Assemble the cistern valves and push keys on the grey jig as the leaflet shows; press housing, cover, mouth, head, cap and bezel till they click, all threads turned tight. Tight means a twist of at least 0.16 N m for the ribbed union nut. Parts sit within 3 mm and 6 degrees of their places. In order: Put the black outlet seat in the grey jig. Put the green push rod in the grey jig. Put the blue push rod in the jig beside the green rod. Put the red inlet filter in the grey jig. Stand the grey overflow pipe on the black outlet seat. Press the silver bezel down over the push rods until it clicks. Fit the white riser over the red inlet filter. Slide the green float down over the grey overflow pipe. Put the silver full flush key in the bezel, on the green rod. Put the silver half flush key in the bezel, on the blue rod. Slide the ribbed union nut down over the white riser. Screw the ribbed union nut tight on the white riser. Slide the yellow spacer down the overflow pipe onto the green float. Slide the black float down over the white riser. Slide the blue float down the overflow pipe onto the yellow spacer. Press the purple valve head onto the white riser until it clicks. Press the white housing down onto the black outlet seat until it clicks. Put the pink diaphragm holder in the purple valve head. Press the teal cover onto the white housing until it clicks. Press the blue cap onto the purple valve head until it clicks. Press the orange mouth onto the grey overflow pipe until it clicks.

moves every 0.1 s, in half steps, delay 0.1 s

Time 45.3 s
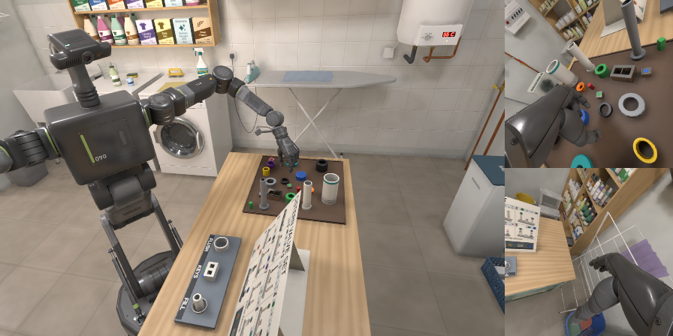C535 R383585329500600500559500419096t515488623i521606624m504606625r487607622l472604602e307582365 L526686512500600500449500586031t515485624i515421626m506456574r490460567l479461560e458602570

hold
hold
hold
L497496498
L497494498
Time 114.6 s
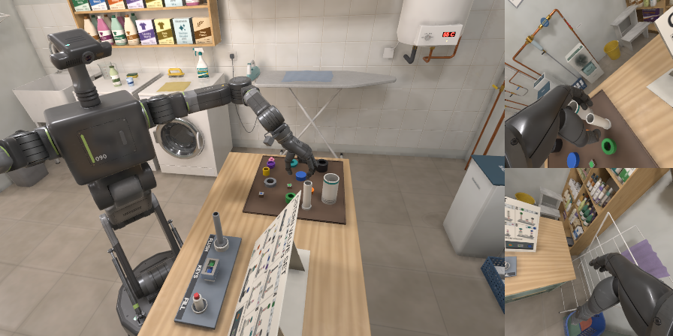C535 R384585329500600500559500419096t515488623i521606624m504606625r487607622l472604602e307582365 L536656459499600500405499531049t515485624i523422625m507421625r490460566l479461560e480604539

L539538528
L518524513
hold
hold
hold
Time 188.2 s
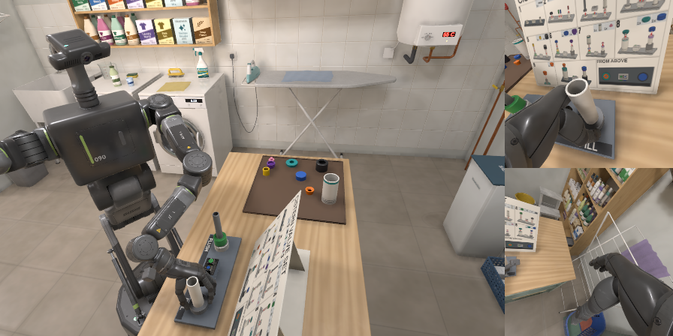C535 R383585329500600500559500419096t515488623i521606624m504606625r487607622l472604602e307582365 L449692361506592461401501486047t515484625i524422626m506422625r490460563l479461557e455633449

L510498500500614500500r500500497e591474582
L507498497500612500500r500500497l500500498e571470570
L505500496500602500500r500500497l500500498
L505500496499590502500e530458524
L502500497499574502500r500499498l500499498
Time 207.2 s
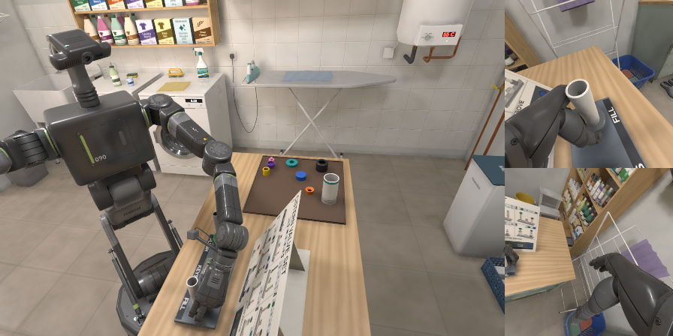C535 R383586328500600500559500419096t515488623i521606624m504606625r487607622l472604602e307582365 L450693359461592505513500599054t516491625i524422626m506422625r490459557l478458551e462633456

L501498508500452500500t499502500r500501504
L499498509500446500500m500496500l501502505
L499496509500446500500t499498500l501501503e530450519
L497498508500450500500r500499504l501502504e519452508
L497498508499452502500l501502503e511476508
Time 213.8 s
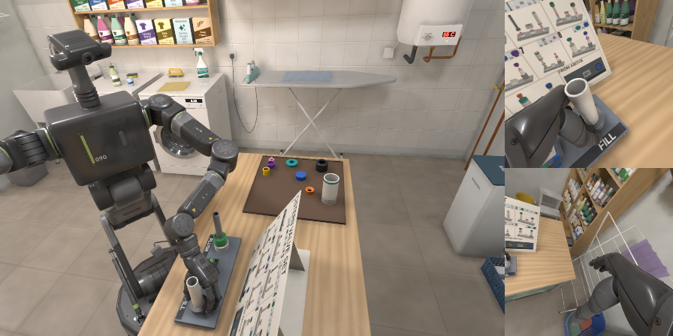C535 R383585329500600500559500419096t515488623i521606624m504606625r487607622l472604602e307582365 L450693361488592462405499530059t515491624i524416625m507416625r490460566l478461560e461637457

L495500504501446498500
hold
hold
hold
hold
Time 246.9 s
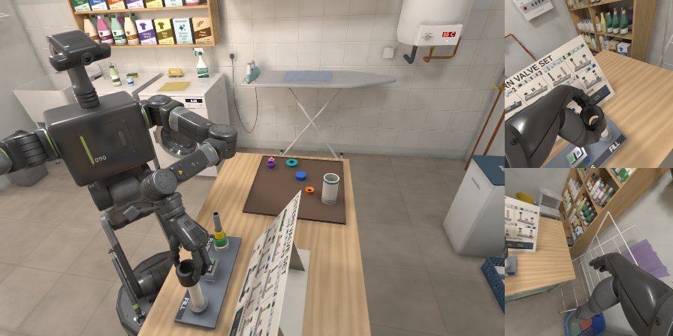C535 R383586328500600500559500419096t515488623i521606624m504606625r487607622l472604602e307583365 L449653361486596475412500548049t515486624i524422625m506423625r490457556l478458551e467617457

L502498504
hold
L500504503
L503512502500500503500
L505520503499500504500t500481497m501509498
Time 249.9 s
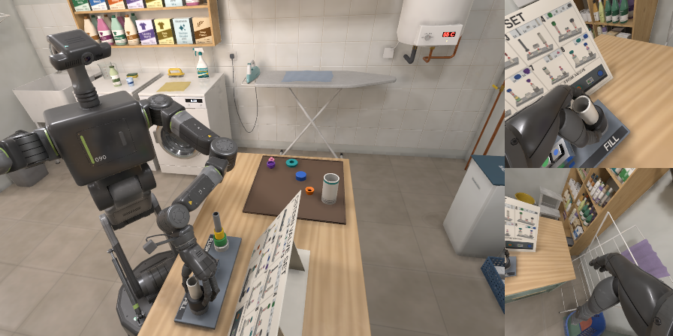C535 R383585328500600500559500419096t515488623i521606624m504606625r487607622l472604602e307583365 L450683361484595474412499548052t515488624i524421626m507422625r490457556l478458551e466632460

L501476506t500501500i500498500m500498500
L506458512501498498500t500502500i500497500m500497500
L525450540504496498500t500506500i500493500m500493500r500501502l500501502
L546454570506494499500t500505500r500501503l500501503
L561460590506494499500t500503500r500502507l501502506e554474573
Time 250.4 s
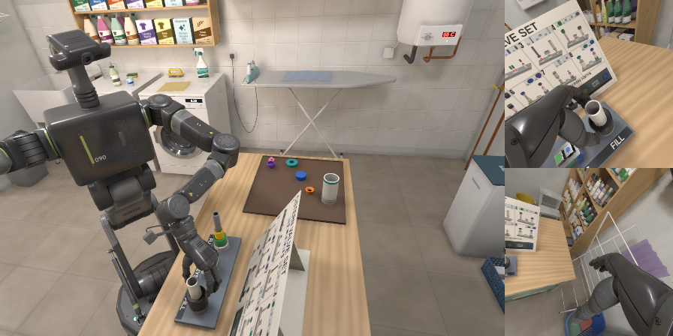C535 R383586328500600500559500419096t515488623i521606624m504606625r487607622l472604602e307583365 L455675368486596476411499546064t515493624i524414626m507415625r490458557l478459552e471628465

L561462593506496499500l501501504e552472579
L561464593504496498500e547476585
L562466596504496498500t500499500r500500502l500500502e540478585
L562468596506496499500r500500502e535478592
L561470593506496499500r500500502l500500502e528478589
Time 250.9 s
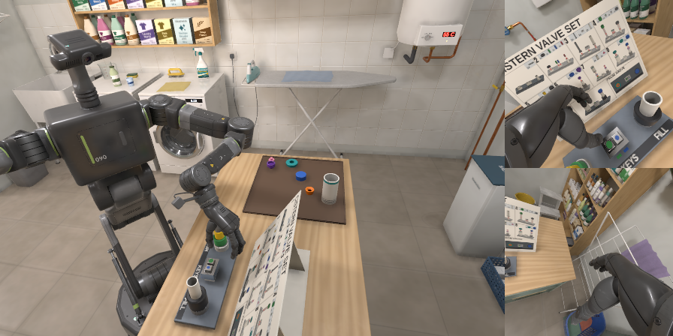C535 R383585329500600500559500419096t515488623i521606624m504606625r487607622l472604602e307583365 L470666391488597479409498542065t515493624i524413626m507414625r490460564l478460558e482622487

L561470593503496500500r500500502e523478595
L563470594503496500500e518474599
L565472595504496498500l501501501
L563472594504496498500
L563474594504496498500
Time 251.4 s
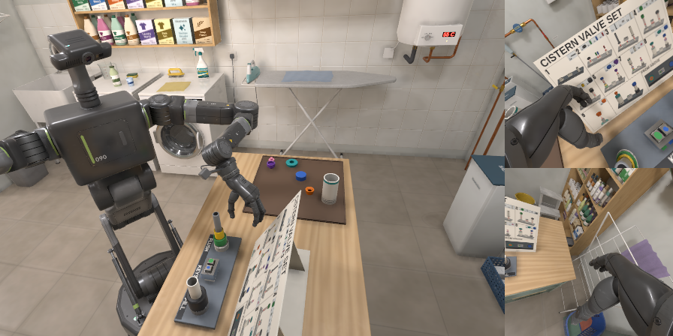C535 R383585329500600500559500419096t515488623i521606624m504606625r487607622l472604602e307583365 L486660415490598481408499539065t515493624i524413626m507414625r490460566l479461559e486617512

L561474593504496501500
L563476594504496501500
L564478592503496500500
L566482594504496498500
L565484591
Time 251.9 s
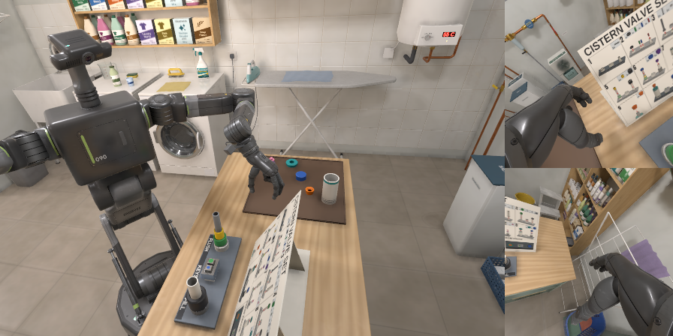C535 R383585329500600500559500419096t515488623i521606624m504606625r487607622l472604602e307583365 L503654438491598484407498536065t515493624i524413626m507414625r490460566l479461559e482612535

L567488592504496498500
L570490592504496498500
L569496589504496498500
L573502587504494498500
L576510583504494498500
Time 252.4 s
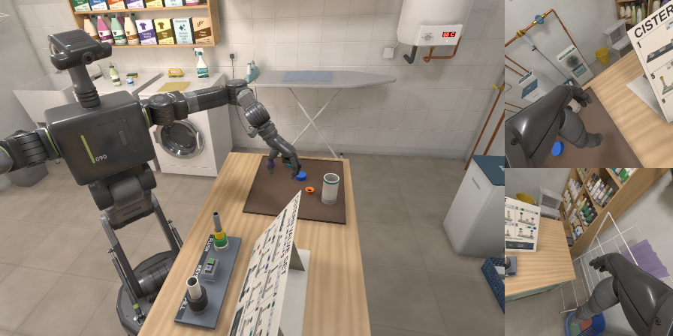C535 R383585329500600500559500419096t515488623i521606624m504606625r487607622l472604602e307583365 L521653461493599487405498533065t515493624i524413626m507414625r490460566l479461559e474608551

L578514580504494498500
L579522576505494496500
L581528572507494497500
L581534570507494497500
L580536564505494496500
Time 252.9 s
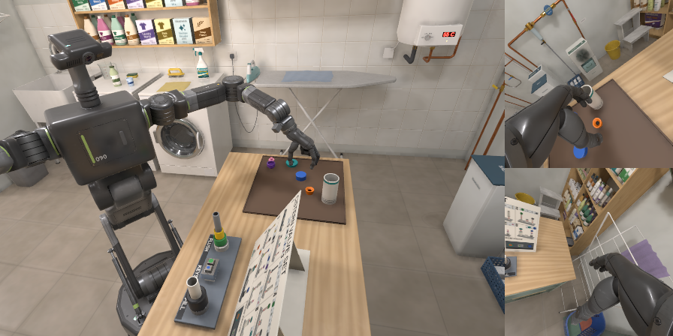C535 R383585329500600500559500419096t515488623i521606624m504606625r487607622l472604602e307583365 L541660481495599491404498528065t515493624i524413626m507414625r490460566l479461559e472607555

L582542561505492496500
L583544559505492496500
L581550555508492496500
L581554552508492496500
L576558549508492496500e525522451
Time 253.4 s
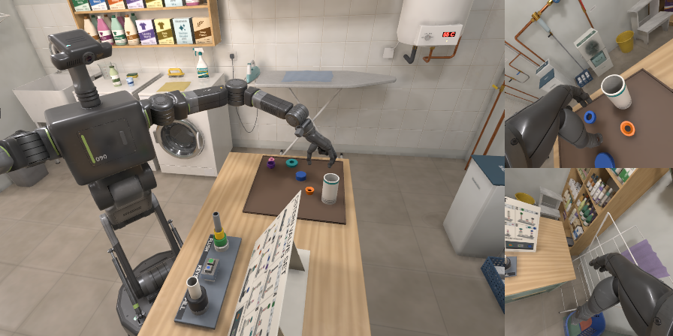C535 R383585329500600500559500419096t515488623i521606624m504606625r487607622l472604602e307583365 L563672496497600496402498522065t515493624i524413626m507414625r490460566l479461559e476611548

L569560544506492495500e528522444
L552552530506492495500
L533546519505494496500
L514526508
hold
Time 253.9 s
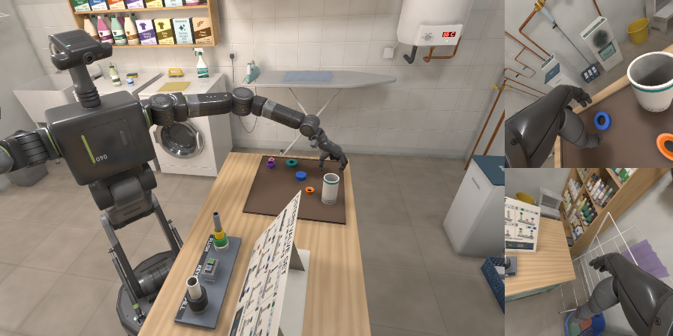C535 R384585329500600500559500419096t515488623i521606624m504606625r487607622l472604602e307583365 L575685503499600500401499517065t515493624i524413626m507414625r490460566l479461559e481616537

L497498500
hold
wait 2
L497496498
L495496497
hold
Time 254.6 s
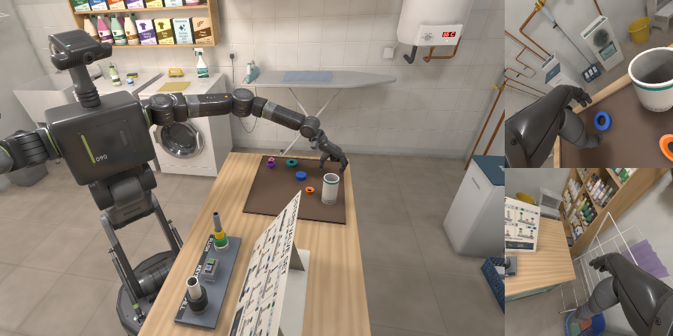C535 R384585329500600500559500419096t515488623i521606624m504606625r487607622l472604602e307583365 L575686503500600500401500516065t515493624i524413626m507414625r490460566l479461559e481617537

L496496499
hold
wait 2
L497510500t500495500i500504500m499505500
L496524499
L497538498t500499500i500499500m499500500
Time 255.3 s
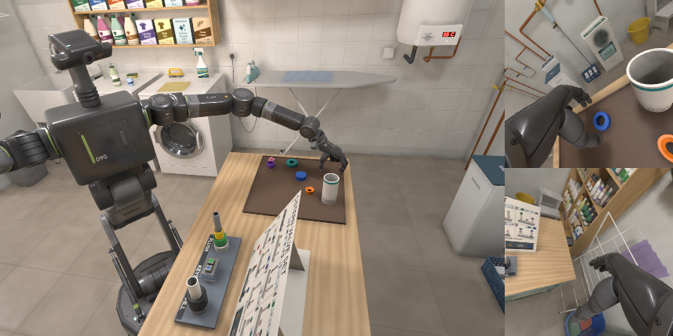C535 R383585329500600500559500419096t515488623i521606624m504606625r487607622l472604602e307583365 L574687503500600500401500516060t515491624i524415626m506416625r490460566l479461559e481617536

L497542498t500495500i500502500m500502500
L498536499t500499500m500501500
L497526500t500495500m500503500
L497512500t500501500m501500500
hold
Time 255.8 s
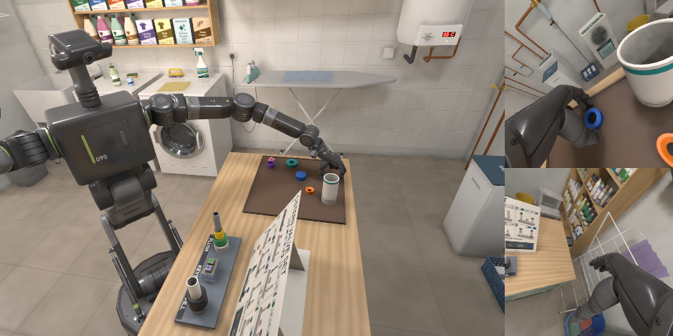C535 R384585329500600500559500419096t515488623i521606624m504606625r487607622l472604602e307583365 L574696503500600500401500516053t515486624i524418626m506419625r490460566l479461559e481621533

Lm500499500
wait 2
Lt500495500i500505500m500505500
hold
Li500505500m500505500
Lt500496500i500505500m500505500
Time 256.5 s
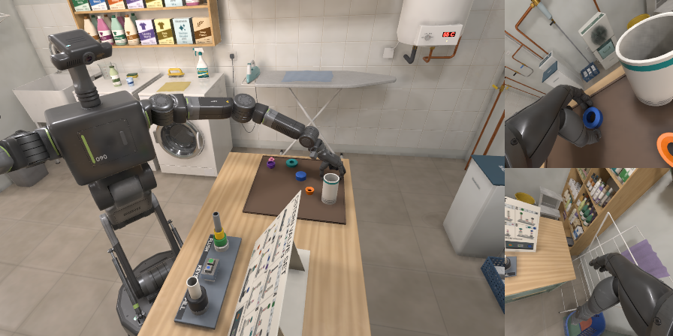C535 R384585329500600500559500419096t515488623i521606624m504606625r487607622l472604602e307583365 L574697503500600500401500516047t515484624i524422626m506422625r490460566l479461559e481621533

Lt500496500i500505500m500505500
L496492499t500496500i500506500m500505500
L490476497t500501500i500506500m500505500
L479456492t500497499i500502499m500501499
L449442478t500489498i499503499m500503499r500500498l500500499
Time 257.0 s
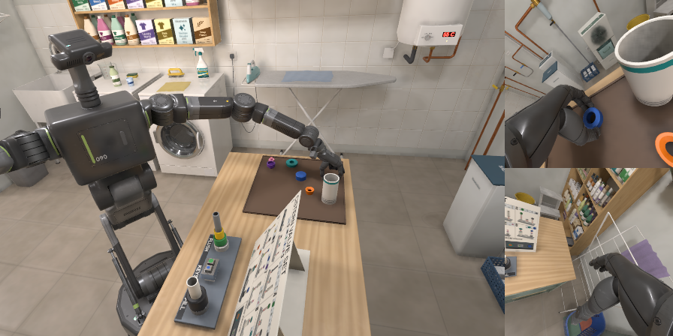C535 R384585329500600500559500419096t515488623i521606624m504606625r487607622l472604602e307583365 L573694502500600500401500516040t515483625i524429626m506428626r490460566l479461559e481619536

L420438465500502500500t501481496i499505498m500505498r500500497l500500497
L403438458t501481497i499508499m500507498l501500497
L399440455500502500500i499509499m500509498r500500497
L397444451500504500500i499510498r500500497l501499498
L399446448l501500498
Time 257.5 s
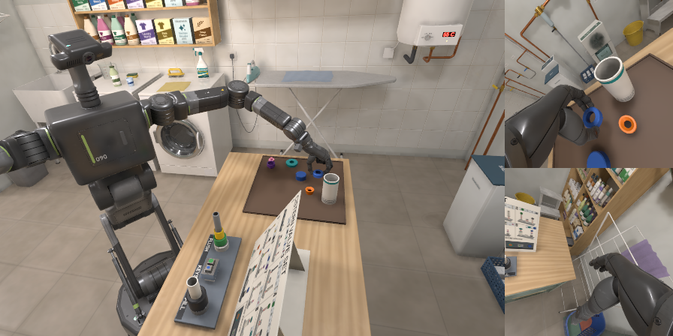C535 R383585329500600500559500419096t515488623i521606624m504606625r487607622l472604602e307583365 L553680493501600500402501518037t515480624i524428626m506428625r490460562l479461556e474610552

L401446446500504503500t502483496r500500497l500500498
L401444446500504503500i499508498l500500498
L402444445500504503500
L404442442499504502500r500499498l500499498
L409442435499506502500
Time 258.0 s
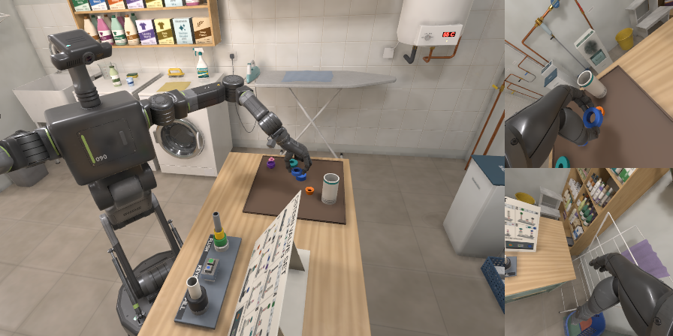C535 R383585329500600500559500419096t515488623i521606624m504606625r487607622l472604602e307583365 L529666479501600500402501521037t515480624i524428625m506428625r490460559l479460553e471607556

L415444430500506503500
L418450419500508503500i498509498r500499499l500499499
L418458415502508501500
L418468412502506501500e539512427
L416474411500504500500r500499499l500499499e539506415
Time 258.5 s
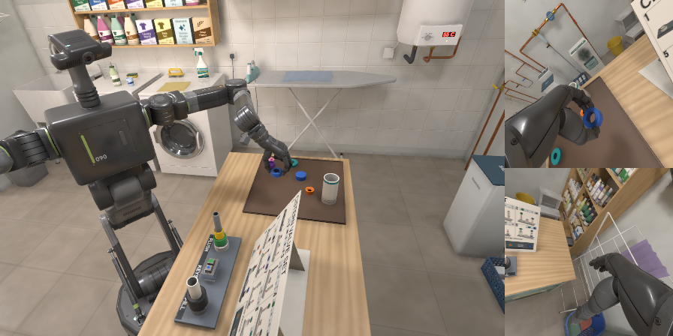C535 R383585329500600500559500419096t515488623i521606624m504606625r487607622l472604602e307583365 L508654461501600500403501526037t515480624i524428625m506428625r490459557l478459551e478610544

L414480414500504500500e535508410
L410484416e531512397
L409488418500504503500e525510390
L408490419e518508385
L408490419500504500500e510506379
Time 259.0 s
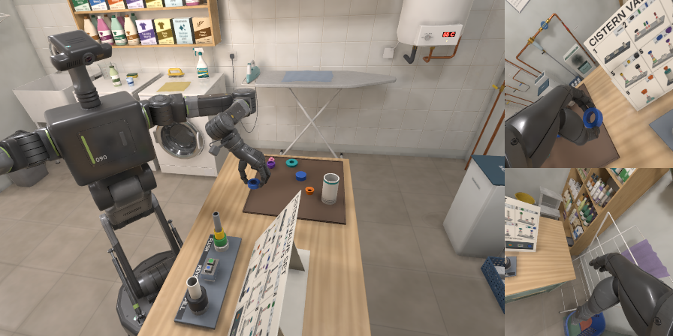C535 R383585329500600500559500419096t515488623i521606624m504606625r487607622l472604602e307582365 L487650439500600500404500529037t515480624i524428625m506428625r490458556l478458551e485612519

L409494421500504500500e503508379
L410496423e494494381
L412500427500504500500e488474389
L429502442e485464411
L449506458e485470435
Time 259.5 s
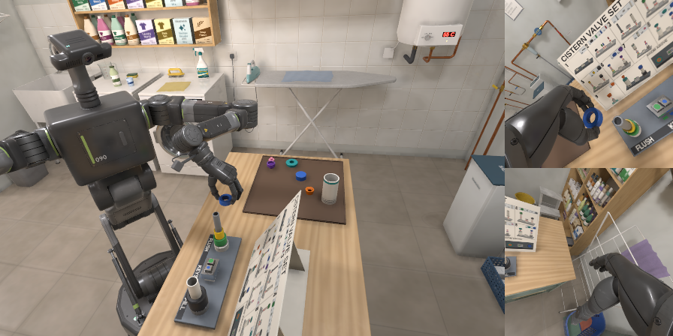C535 R383586328500600500559500419096t515488623i521606624m504606625r487607622l472604602e307583365 L465650419501600501405500532037t515480624i524428625m506428625r490458556l478458551e484609490

L471506479499502502500e490482466
hold
hold
hold
hold
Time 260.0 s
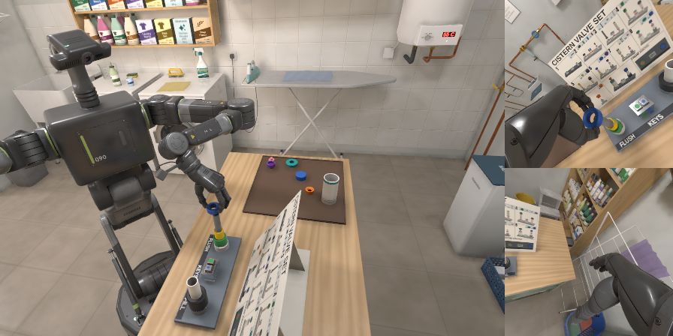C535 R383585329500600500559500419096t515488623i521606624m504606625r487607622l472604602e307583365 L460651415500600500405500533037t515480624i524428625m506428625r490458556l478458551e483606486

hold
hold
L500498503
L502500504
hold
hold
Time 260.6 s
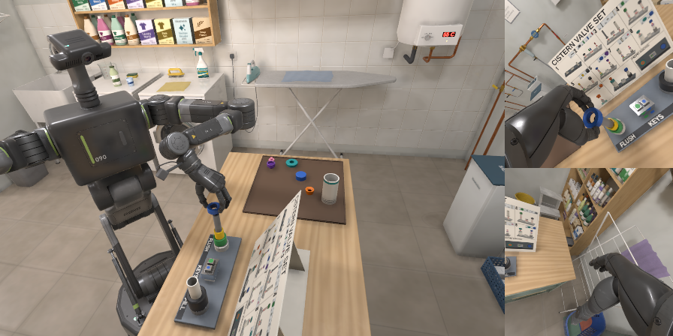C535 R383585329500600500559500419096t515488623i521606624m504606625r487607622l472604602e307583365 L460651415500600500406500533037t515480624i524428625m506428625r490458556l478458551e483607487

hold
L500506500503500500500
L500516500e497496493
L500524500503500500500e497494493
L499526502e498492496
L499538502
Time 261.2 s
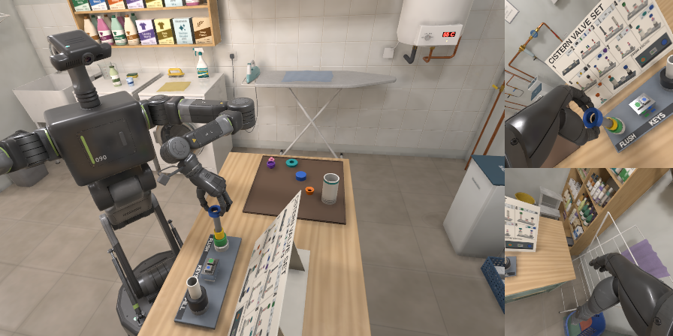C535 R383585329500600500559500419096t515488623i521606624m504606625r487607622l472604602e307583365 L460656415500600502406500533037t515480624i524428625m506428625r490458556l478458551e483606486

L500552503
L500562503
L500560503
L499550502
L499538502
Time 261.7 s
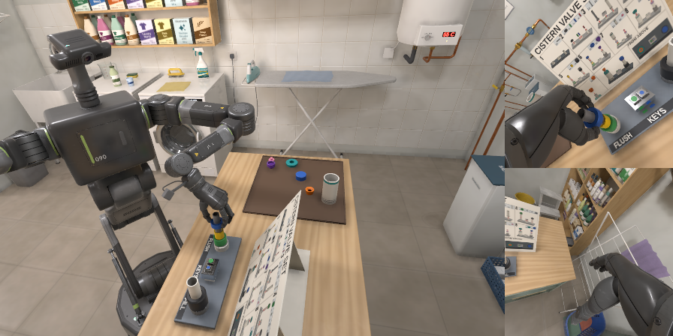C535 R383585329500600500559500419096t515488623i521606624m504606625r487607622l472604602e307583365 L460670415500600502406499533037t515480624i524428625m506428625r490458556l478458551e483613486

L499522502
hold
hold
hold
Lt501491499i500504500m500505499
Lt500499500i500501500m500501500
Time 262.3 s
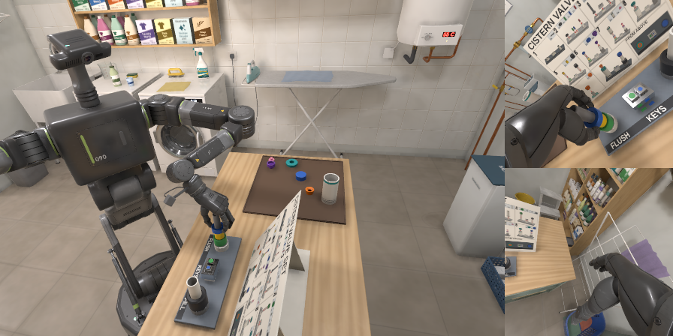C535 R383585329500600500559500419096t515488623i521606624m504606625r487607622l472604602e307583365 L460673415500600502406500533037t515480624i524428625m506428626r490458556l478458551e483614486

Lt500501500i500499500m500499500
L500494503t500501500i500498500m500498500
L503476507t500502500i500498500m500498500e502482504
L511456515t500502500i500497500m500497500
L533446540t500506500i500494500m500493500r500500503l500502503
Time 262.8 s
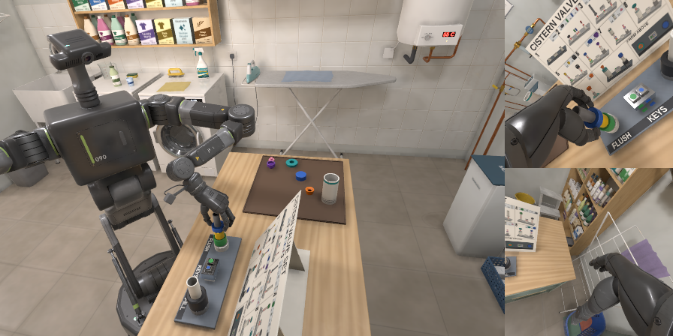C535 R383585328500600500559500419096t515488623i521606624m504606625r487607622l472604602e307583365 L461669416500600502405500533043t515483625i524425626m506425626r490458556l478458551e483612487

L553448567t500505500i500494500r500501504
L566454586t500503500r500503505l501502506
L569462593r500501506l501500504
L565470598l501500502e499484632
L561478600r500499503l500500502e489488637
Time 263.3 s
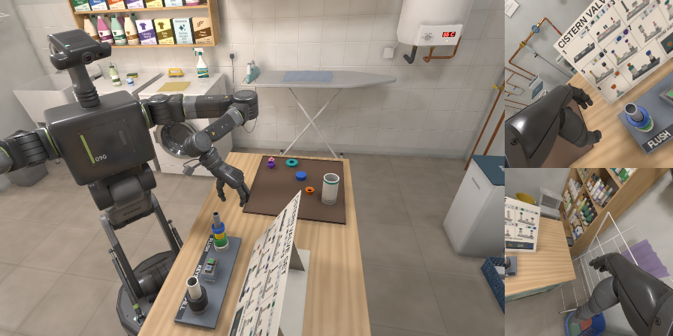C535 R383585329500600500559500419096t515488623i521606624m504606625r487607622l472604602e307583365 L476659436500600502406500533053t515488625i524419626m506419626r490460564l479460557e486607515

L557486602r500500502
L555494605l500500502
L551500608
L549506611l500500501
L546510611
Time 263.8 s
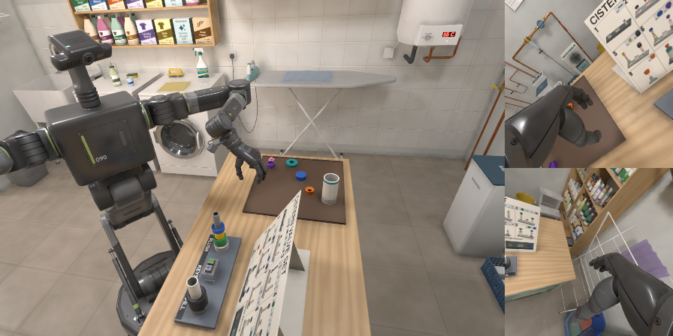C535 R383585329500600500559500419096t515488623i521606624m504606625r487607622l472604602e307583365 L490658462500600502406499533053t515488625i524419626m506419626r490460566l478460559e476608549

L540514609498500499500
L537520610l501501501
L535524613
L533526612e406502583
L530528612e408504567
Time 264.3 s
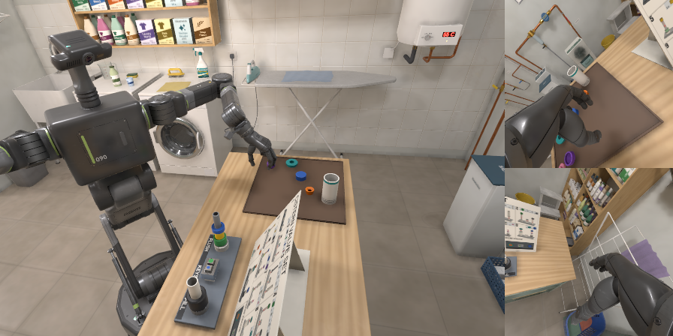C535 R383585329500600500559500419096t515488623i521606624m504606625r487607622l472604602e307583365 L500663491500600501406500533053t515488625i524419626m506419626r490460566l479461560e454608574

L528530609e413498556
L525534609e419494545
L525534609e424494537
L524538608
L523540605
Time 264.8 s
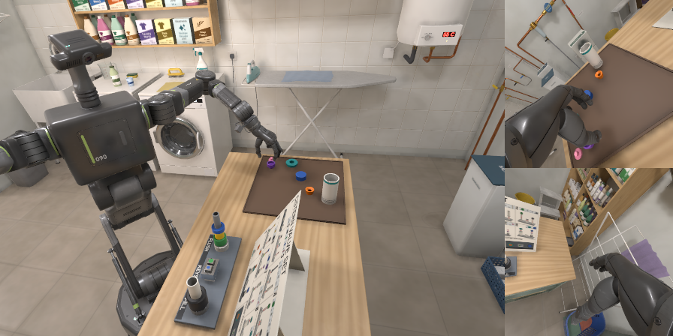C535 R383585329500600500559500419096t515488623i521606624m504606625r487607622l472604602e307583365 L507672518500600501406500533053t515488625i524419626m506419626r490460566l479461560e434607585

L519546597
L515546575
L510540549e490506503
L504524522
L501508506
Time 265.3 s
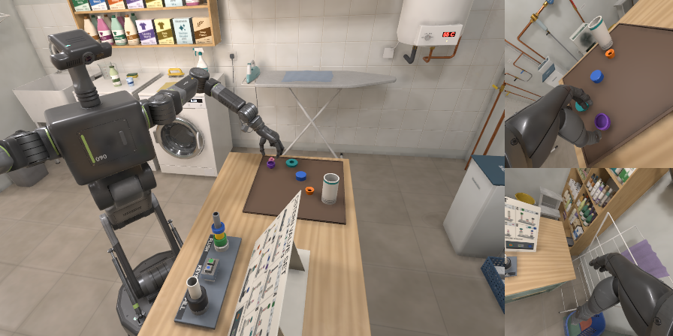C535 R383585329500600500559500419096t515488623i521606624m504606625r487607622l472604602e307583365 L510683536500600501406500533053t515488625i524419626m506419626r490460566l479461560e428606587

L500500497500500500500
hold
hold
L499510494t500499500i500501500m500501500
L499524492499500502500
L500538493
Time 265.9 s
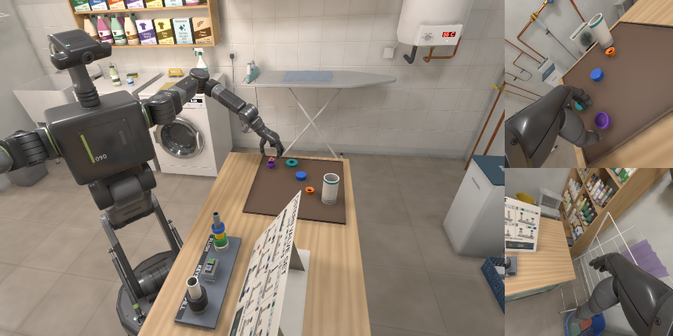C535 R383585329500600500559500419096t515488623i521606624m504606625r487607622l472604602e307583365 L510684535500600501406500533053t515487625i524420626m506419626r490460566l479461560e429607587

L501542496t500499500
L500538497
L498528496
L498514499
L498504499
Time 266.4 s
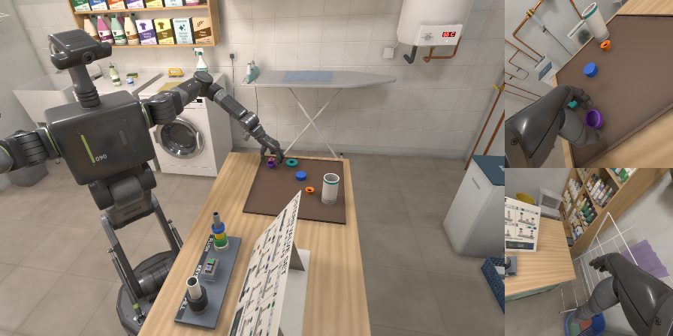C535 R383585329500600500559500419096t515488623i521606624m504606625r487607622l472604602e307583365 L510694534499600500406499533052t515486625i524420626m506420626r490460566l479461560e432611586

hold
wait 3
L500498497
L499498494
hold
hold
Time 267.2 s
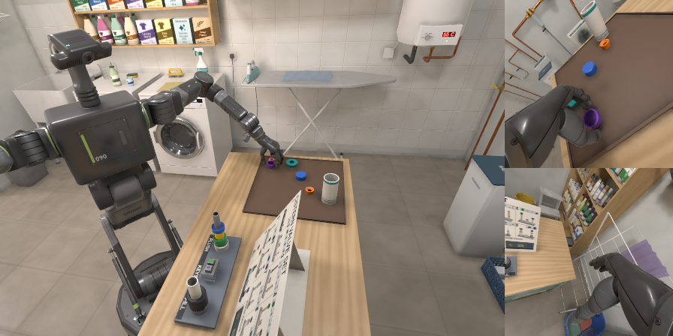C535 R383585329500600500559500419096t515488623i521606624m504606625r487607622l472604602e307583365 L510694534500600500406500533051t515486625i524420626m506420626r490460566l479461560e432611586

hold
Lt500497500i500503500m500504500
Lt500495500i500505500m500506500
Li500505500m500506500
Lt500495500i500506500m500506500
Lt500496500i500506500m500506500
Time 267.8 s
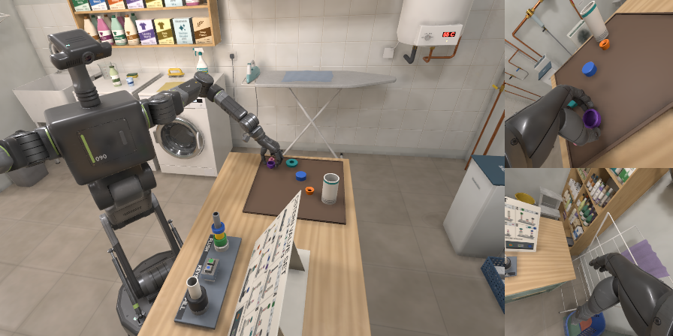C535 R383585329500600500559500419096t515488623i521606624m504606625r487607622l472604602e307583365 L510694534500600500406500533040t515481625i524426626m506427626r490460566l479461560e432611586

Lt500496500i500506500m500506500
Lt499500500i500506500m500502499
L500494497i500506500
L495478489t500497500i499502500m500503499e494502501
L491460474500502500500t502481496i499506498m500509497r500500499l500500498
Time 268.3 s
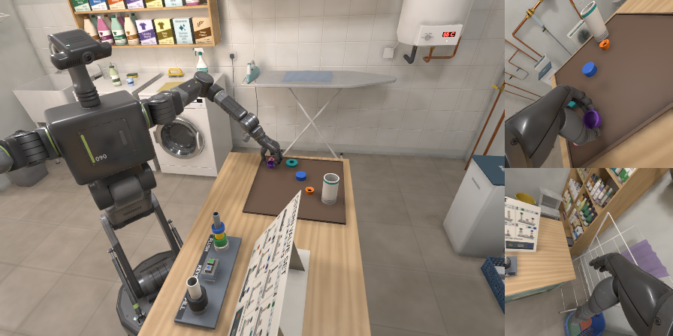C535 R383585329500600500559500419096t515488623i521606624m504606625r487607622l472604602e307583365 L510693533499600500406499533035t515482625i524433626m506430625r490460566l479461560e432611586

L482450443t504466489i498513495m499516494r500500497l500500497
L472452411500504500500t505457483i497520493m499521492
L467456391t504460484i497520493m499521491r500500497l501500497e534516487
L466460385t504460484i497521493m500522491r500500497e548518478
L468462386500502500500l501499498e559514473
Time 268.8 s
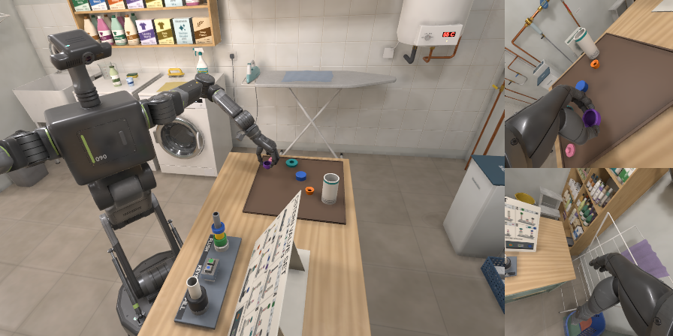C535 R383585329500600500559500419096t515488623i521606624m504606625r487607622l472604602e307583365 L504682513500600500406500535031t516478624i524433625m506431625r491460562l479461556e437613584

L468462386r499500497l500500498e572510461
L468462386500504500500
L470464388r500499497l500500498
L469464385
L469464385500502500500
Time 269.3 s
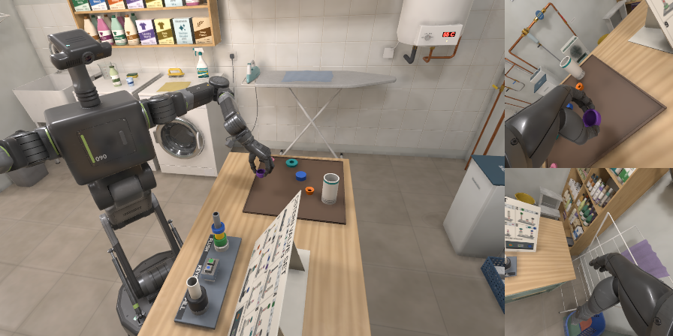C535 R383585329500600500559500419096t515488623i521606624m504606625r487607622l472604602e307583365 L496673484500600500407500537031t516478624i524433625m507431625r490459558l479461553e458613571

L471464386500504500500r499499498l500499499
L474462385
L479462384500504500500
L484462385r500498499l500499499
L486462385500504500500e551466380
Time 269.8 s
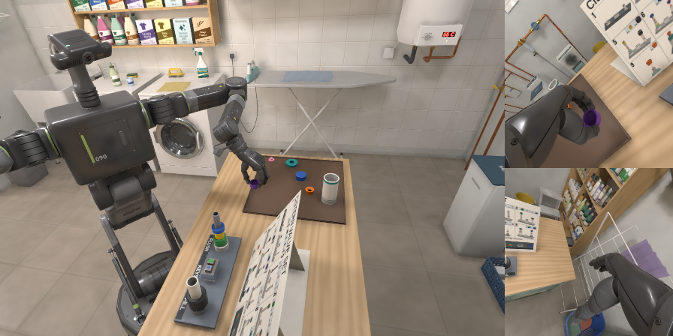C535 R383585329500600500559500419096t515488623i521606624m504606625r487607622l472604602e307583365 L491664455500600500408500539031t516478624i524433625m507431625r490458556l478459552e478606544

L486464385500506500500e540462381
L482468384500506500500
L472474384500506500500
L461480389
L452486392498504499500
